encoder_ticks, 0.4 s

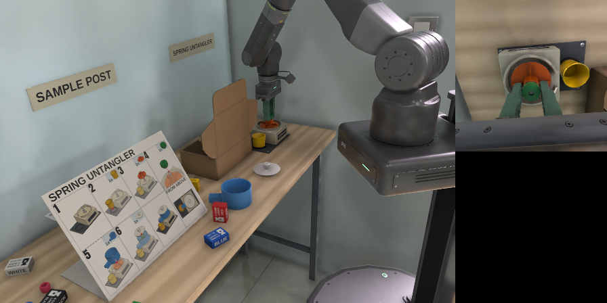R joints 57 57 86 0 36 -18, 284 -462 839, 0 0 -100, 63 77 0, 26. Torso joints 530. Base. Camera 556 774 1321, -8 -89 -44, -99 12 -7
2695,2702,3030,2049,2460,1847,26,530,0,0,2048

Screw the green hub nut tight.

2693,2701,3033,2045,2455,1939,20,530,0,0,2048
